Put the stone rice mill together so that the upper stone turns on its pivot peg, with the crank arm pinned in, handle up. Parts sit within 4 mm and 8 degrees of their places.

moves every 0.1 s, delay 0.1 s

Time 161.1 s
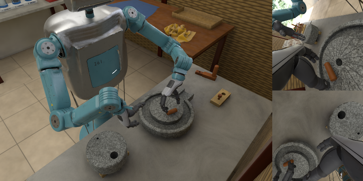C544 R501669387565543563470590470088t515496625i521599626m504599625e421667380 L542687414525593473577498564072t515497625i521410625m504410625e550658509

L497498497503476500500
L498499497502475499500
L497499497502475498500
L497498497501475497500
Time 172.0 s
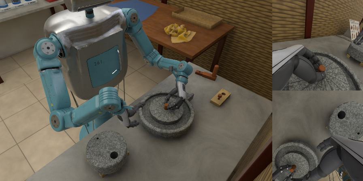C544 R501669387565543563469590470088t515496625i521599626m504599625e421667380 L540692423430564468457498590021t516473624i521437626m504439626e524683516

L513466504508492507500t500508500i500490500m500489500
L523471507516484512500t500513500i500486499m500486499
L529476509520479515500t500517500i500483499m500485500
R501500501 L531478510522479516500t500518500i500482500m500483500
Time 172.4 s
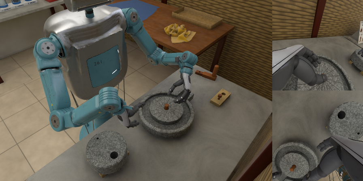C544 R501669387565543563470590470088t515496625i521599626m504599625e421667380 L548679425428560466442473577046t516485624i521423625m504425625e532677514

R506501505500502500500e501498498 L532479510522479517500t500518500i500482500m500481500
R513502511500504500500e503495496 L532479510522479517500t500516500i500485500m500481500
R522503518499507500500e508493496 L531480509523480517500t500509500i500490500e532467491
R528504523499509501500e515495502 L530482509523481518500e535458497
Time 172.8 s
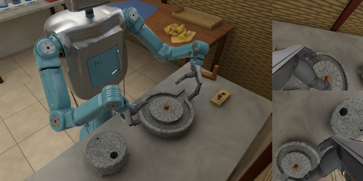C544 R507670391568543559468590472088t515496625i521599626m504599625e423665379 L561670429424553462435437542087t516505624i521403626m504403626e544666509

R532505526500510500500e523500511 L526489507523482518500e531458498
R533505527501511500500e525502515 L519497503523482518500e524462495
R530504525501510499500e521497509 L510505499522484516500e516470492
R525503521500508499500e516495506 L504510497519486514500e510478490
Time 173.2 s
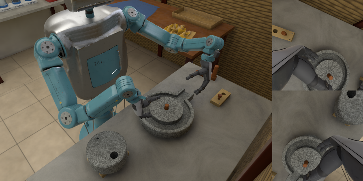C544 R521671402576543548464590477088t515496625i521599626m504599625e432665383 L570668431421546459449414501089t516505624i522402626m504401626e555650506

R519503516500506499500e513498507 L499513497515489512500e505486491
R514502511500505499500 L497512497511492509500e503491492
R507501506 L498507498506496504500e502495495
R502501502 L499502499502499501500
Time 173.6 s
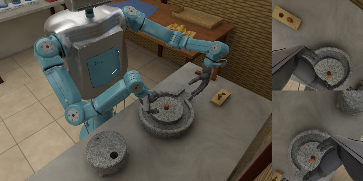C544 R527672407580542543463591480088t515496625i521599626m504599625e437664386 L569672429420543457462410480089t516505624i522402626m504401626e557645503

hold
hold
hold
B500501495
B499501485
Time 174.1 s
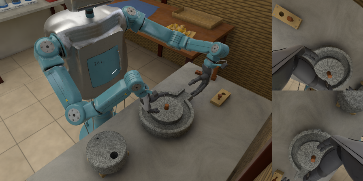C544 R527672407580542542463591480088t515496625i521599626m504599625e436664386 L569672429420543458462410480089t516505624i522402626m504401626e557645503

B499502475
B499503465
B499505456
B498505447
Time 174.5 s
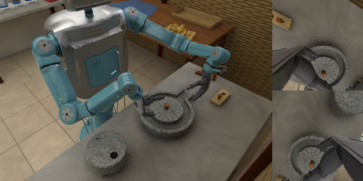C544 R519672398584542534461591484088t515496625i521599626m504599625e427664387 L563672416416543466460410484089t516505624i522402626m504401626e558645491

B498506440
B498506434
B498507429
B498507425
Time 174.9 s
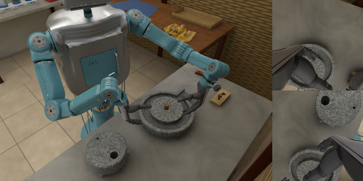C544 R501672386589542516459591492088t515496625i521599626m504599625e408664393 L548672394411543484458410492089t516505624i522402626m504401626e558645468

L500500500 B498508423
B498508422
B498507423
B498507425
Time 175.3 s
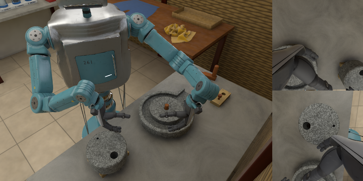C544 R477672375591542495458591502088t515496625i521599626m504599625e389664405 L524672373410543505457410502089t516505624i522402626m504401626e552645442

B498507427
B498507432
B498506438
B498505445
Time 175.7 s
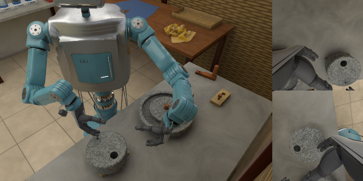C544 R454672371587542476459591511088t515496625i521599626m504599625e374664418 L500672358413543524459410511089t516505624i522402626m504401626e542645420

B498504453
B499503462
B499503471
B499502481
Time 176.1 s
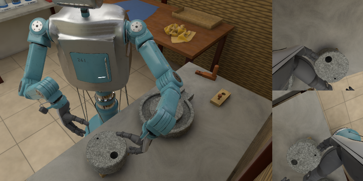C544 R440672371584542465461591516088t515496625i521599626m504599625e367664428 L484672353417543535460410516089t516505624i522402626m504401626e533645409

B500501492
L500500500
hold
hold
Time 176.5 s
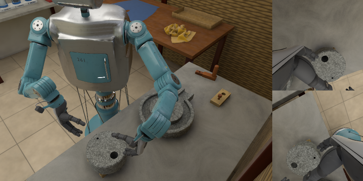C544 R439673371583542464461591516088t515496625i521599626m504599625e366664429 L483672352417543536461410517089t516505624i522402626m504401626e532645408

hold
R506513500500498500500 L505513502500499500500e508501505
R512527499500497500500 L511527503500497500500e513506510
R511538499500498500500 L511539503500497501500e509512511
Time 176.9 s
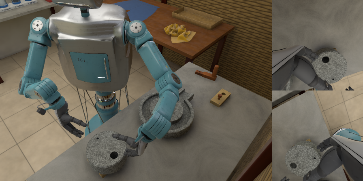C544 R441678371584542466461591515088t515496625i521599626m504599625e367666430 L485678353416543534460410516089t516505624i522402626m504401626e535646410

R507544500500499500500 L506544502
R503544500 L501544502500499500500
R502539500 L499539501
R502530499 L498530501
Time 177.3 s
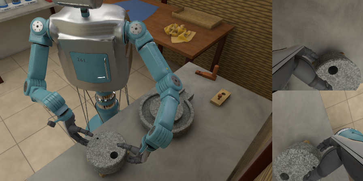C544 R443696371584542467461591515088t515496625i521599626m504599625e368672436 L486696354415542533461409515089t516505624i521402626m504401626e534653413

R504522498 L496521501
R508512497 L492512503
R511504496 L489505504
R513500495 L487501505
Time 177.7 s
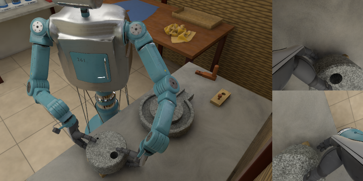C544 R447702370584542467461591515088t515496625i521599626m504599625e372673436 L483702355415542533461409515089t516505624i522402626m504401626e533655414

R512500495 L487500505
R511499496 L489498504
R509496497i500499500 L491496504
R508494498 L492494503
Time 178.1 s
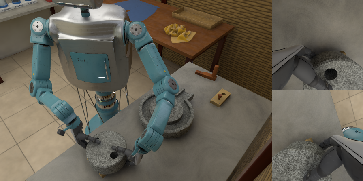C544 R451702368584543467460590516090t515496625i521603624m504599625e376672434 L479702356416543532460410515091t516505624i522397624m504401626e532657415

R507492498i500494501 L492493503i499506501
R506491498i500491502 L492492503i499510502
R507490498i500488503e501495494 L492491503i499513503m500504500
R506490499i500485504e501495495 Li499516504
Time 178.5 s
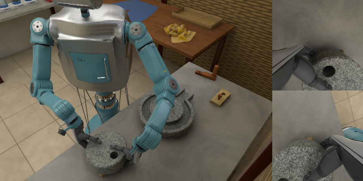C544 R452701367583544467459590517094t515496625i521608622m504601625e376671433 L478700357416544532459410515096t516505625i522391622m505396625e533657415

Ri500482504m500496500 L494492502i498519505m499508501
Ri500480505 Li498522505m499509501
Ri500478505m500495501 Li498524505m499510501
Rt500502500i500484505m500498501 Lt500498500i499518505m499504501
Rt500504500i500489504m500499501 Lt500496500i499512504m499502501
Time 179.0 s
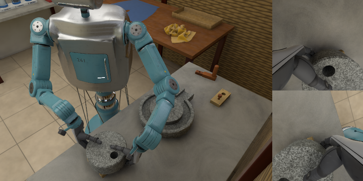C544 R452701367584544467459590517093t515496625i521608622m504601625e376670433 L478700357416543533459410515096t516505625i522391622m505397625e533657415

Ri500490503 Lt500496500i499510504m499501501
Rt500504500i500490504m500500499 Lt499496500i499511504
Rt500504500i500489504m500500499 L494494502t499496500m500501501
Rt500504500m500499500 Lt500496500i499513505
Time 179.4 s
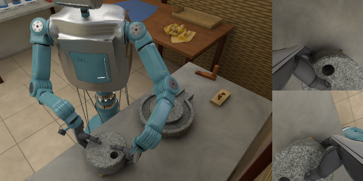C544 R452700367584544467460590516092t516501625i521613621m504604625e376670433 L478700357416543532460410515094t515499625i522386621m504394625e533656415

Rt500504500i500487505m500499501 Lt500496500m500501501
Rt499505500 Lt500495500m500501500
Rt499507500 Lt500492500i499514505
Rt500510500i500487505m500499500 Lt500489500
Rt500514500 Lt500485499
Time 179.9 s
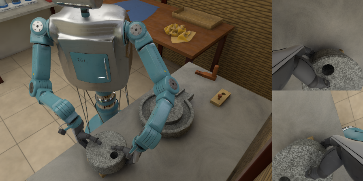C544 R452700367584544467460590516086t515508625i521614620m504605625e376670433 L478700357416543532460410515088t515492625i522385620m505393625e533656415

Rt500516500 Lt500484499
Rt500510499 Lt500492500
R504495499499499499500t500513498i499483506m500496501 Lt500490499i499517506m500504501
Rt500513498i499481507m500494501 Lt501487498i499520507m500506501
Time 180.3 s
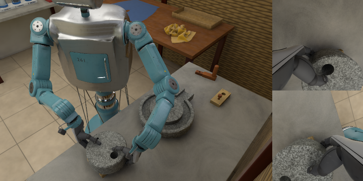C544 R452700367584543467460590516081t515515625i522616620m504607625e376670433 L477700357416543532460410515081t515484625i522384620m505392624e533656415

Lt501484497i499522507m500507501
R504495500m500495501 Lt501485498
R505493499 L495494502
R506490499 L494491502
R506488499 L493489502
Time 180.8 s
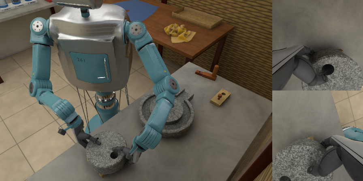C544 R452700367584544467460590517080t515515625i521616620m504606625e376670432 L477699357416543532460410515079t515483625i522385620m505392624e533656415

R507486499 L493487502t501485497m499506501
R507484499t501515498 L493485502
R506481500 L493482502
R506475500t502515498i500478508 L494477501
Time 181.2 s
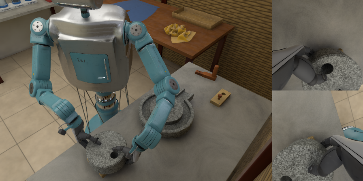C544 R452699367584544467460590517080t514518625i521618619m504609624e376670432 L477698357416542533460409514079t515479624i522382618m505389623e533656415

R505471500 L494473502
R502469501499497499500 L492471504499499501500
R498468501499494499500 L489470507499496500500
R493468502498492500500 L485469511498493500500
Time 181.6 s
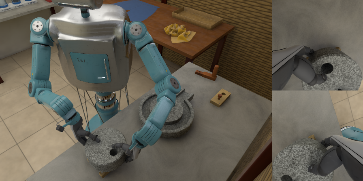C544 R451692367585543469460590516080t515519625i522619618m504610624e375668430 L476691358415542531460409513079t515479624i522382618m504389623e535655415

R489468502498490500500 L483469515498491501500
R488470503499488500500 L482471517499490501500e511499506
R488472502499487500500 L482472517499490500500
R489473502498488500500e489483489 L482474516499490500500
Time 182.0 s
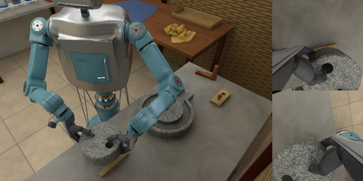C544 R445683368588543481458590510080t515519625i522619618m504610624e370664428 L471683363411542519458409507079t515479624i522382618m504389623e540655418

R489472503498488500500e486480488 L482473516498490501500
R489472504498488500500e484477487 L481473517498490501500
R489474503499488500500e484475487 L481474517499490500500
R489474502499488500500e486475488 L482474515499490500500
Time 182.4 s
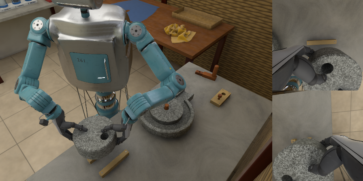C544 R439676370590542496458591502080t514519625i522619618m504610624e362657424 L465676369409542504458409500079t515479624i522382618m504389623e541656421

R491475503499489500500e491479490 L483476514498491500500
R493477504498491501500 L484478512498492500500
R494479504498492501500 L486479511499493501500
R496481503498493500500 L488481509499495500500
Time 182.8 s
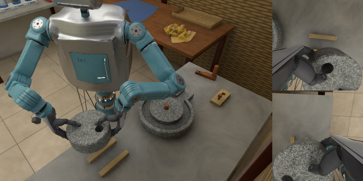C544 R433671371590543508458590497080t514519625i522619618m504610624e359652422 L460670374410542492458409494078t516479624i522382618m504389624e541657421

R498483502499494500500 L490483507499496500500
R501485502 L493486505
R503487502498498501500
hold
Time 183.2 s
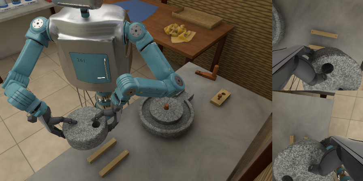C544 R431668371590542513458591495080t514519625i522619618m504610624e358650422 L458668376410542487459409491078t516479624i522382618m504389624e540657420

hold
hold
B500499505
B501499513
B501498523
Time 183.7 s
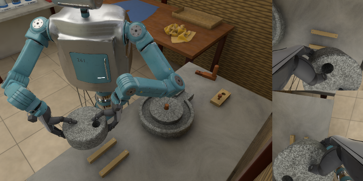C544 R432668371590542514458591494080t514519625i522619618m504610624e359650420 L459668376410542486459409491078t516479624i522382618m504389624e541657422

R505490502 B502497532
B502495541
B503494548
B503494555
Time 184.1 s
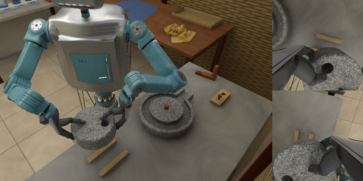C544 R444668370587542524459591489080t514519625i522619618m504610624e367650410 L470668378412542476460409486078t516478624i522382618m504389624e547657433

B504494562
B504493567
B504492572
B505492575
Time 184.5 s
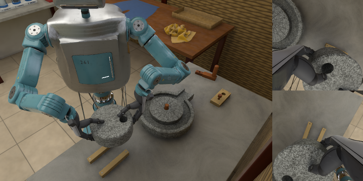C544 R465668371581542541462591481080t514519625i522619618m504610624e382650395 L489668384419542460464409479078t516478624i522382618m504389624e554657454

B505492578
B505492579
B505492579
B505492578
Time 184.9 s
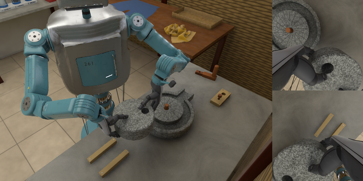C544 R491668378569542559468591473080t515519625i522619618m504610624e405650381 L511668396431542441470409471078t516478624i522382618m504389624e557657481

B504492577
B504492573
B504493569
B504493564
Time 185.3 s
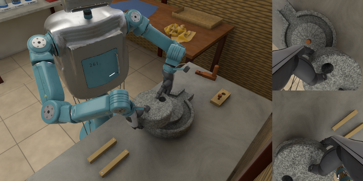C544 R512668391553542573475591466080t515519625i522619618m504610624e428650374 L528668413446542427477409465078t516478624i522382618m504389624e553657505

B503494558
B503495550
B503496543
B502496535
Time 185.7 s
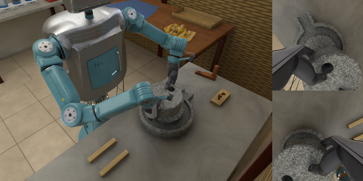C544 R526668403540542581481591462080t515519625i522619618m504610624e445650372 L538668428459542419484409461078t516478624i522382618m504389624e548657522

B501497526
B501498516
B501499507
hold
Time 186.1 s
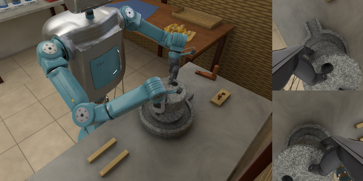C544 R531668409534542584484591461080t514519625i522619618m504610624e451650372 L541668434465542416486409460078t516478624i522382618m504389624e545657527

hold
hold
hold
hold
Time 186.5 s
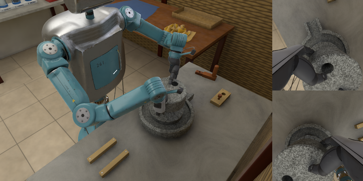C544 R531668409534542584484591461080t514519625i522619618m504610624e451650372 L541668434465542416486409460078t516478624i522382618m504389624e545657527

R501496506 L499497498499501498500
R501502507498500499500 L500504499
R502508508498501499500 L501509499499502498500
R503508508 L502510499498502498500
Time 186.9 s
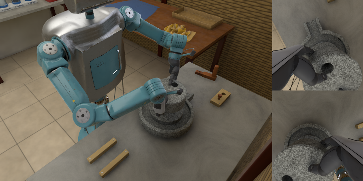C544 R532672409535543583483590461080t514519625i522619618m504610624e450652373 L541671434465542416486409461078t516478624i522382618m504389624e544658529

R503507509498500498500 L501508499
R502502508498500498500 L500504499
R501496507 L499497498
R501492506 L497493497499501499500
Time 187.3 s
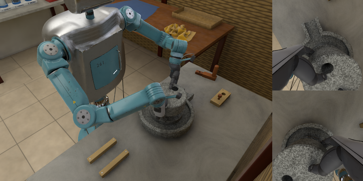C544 R533678410536543582483590460080t515520625i522619618m504610624e449655374 L543678435464541416485409462078t516478624i522382618m504389624e542660532

hold
hold
R501491506498499499500 L498492497
R501494507 L498495497
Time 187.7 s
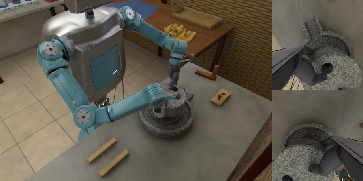C544 R533679410536543582483590460080t514520625i522619618m504610624e449655374 L543678435464541416485409462078t516478624i522382618m504389624e542660532

R501496506 L498497497
R501497506 L498497496
R501496505 L497497495
R501496505 L497497495
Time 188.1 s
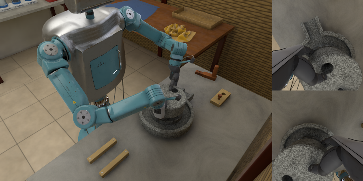C544 R533682410536544582483590460080t515520625i522619618m504611624e449656374 L543681435464541416485409462078t516478624i522382618m504389624e541661532

R501493505 L497494495
hold
hold
L497492497t500491499i499518507m500506502
R501490506 L498494498t500497500i500506503m500502501
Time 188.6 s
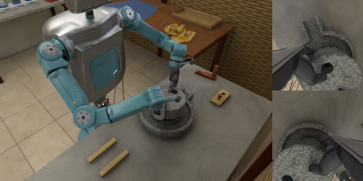C544 R533683410536544582483590459080t515520625i522619618m504611624e448656374 L543683435464541416485409462078t516479624i522382618m504389624e541662533

L499496499t500501500i500499500m500501500
L500498501t500501500m500501500
L501500504t500502499i500498499
L502501507t500502499i500497498
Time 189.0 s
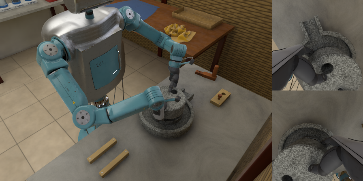C544 R532683410536544582483590459080t514520625i522619618m504611624e448656374 L543683435464540416484408463081t515481624i521382619m504388623e540662534

L503501509t500506500i500496498m500502501
L504500510t500513500i500501501m500504501
L504499510t500515501i500504502m500507502
L505499511t500515500i500506503m500509502
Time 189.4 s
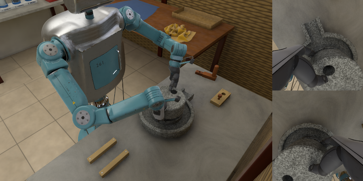C544 R532683410536544582483590459078t514521625i522618619m504610624e449656375 L544684438463540416484408463088t515489624i522385620m504388624e540661537

L504496511i500511504m500509502
L505495512i500511504m500508501
L504495511i500508503m501509501
L503498509i500501500m501502500
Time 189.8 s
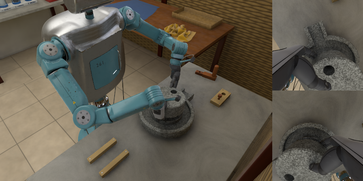C544 R532682410537544582483590459073t516525624i522616619m504610625e449656375 L546683442464540416484408463090t515501624i521396624m504396626e540659541

L502498506i500498500m500497500
hold
Li500499500m500497500
Li500502501
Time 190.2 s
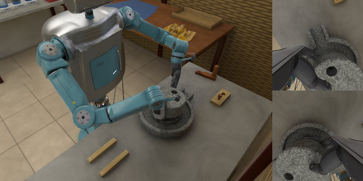C544 R533682410537544582484590459073t515525624i522616619m504610625e449656375 L547683444464541416484409463092t515501624i522395624m504394626e540659542

Lt500499500i500504501
Li500505501
L499499502i500504500m500501499
Li500504500m500502500
Li500504500m500503500
Li500504500m500504500
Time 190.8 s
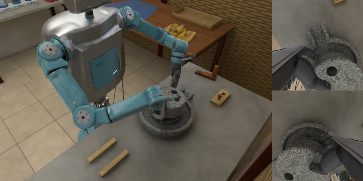C544 R533682410537544582484590459073t515525624i522616619m504610625e449656375 L547683444464541416484409463085t516500624i521404626m504397625e540659542

Li500503500m500504500
Lm500505500
L500501502m500505500
L500503503m500505500
L501504504500499500500m500504500
L501505504500499501500
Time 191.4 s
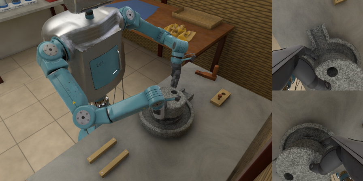C544 R533682410537544582484590459073t515525624i522616619m504610625e449656375 L547684445464541416484409463081t516500624i521406625m504404625e539659543

L501504504
hold
hold
hold
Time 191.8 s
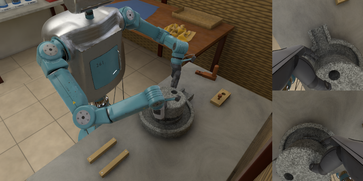C544 R533682410537544582484590459073t515525624i522616619m504610625e449656375 L547685446464540416485408462080t516500624i521406625m504405625e539659544

R501494503t501504499i499489505m500495501 L502485506t500493500i500505500m500505500
R500496502t501500500i500499500m500500501 L506470514500500499500
R500497500t500499500i500501500m500499500 L515465524504500496500t500493500i500505500m500505500
R499497498t500497500m500498500 L525468532509500492500i500504500m500505500
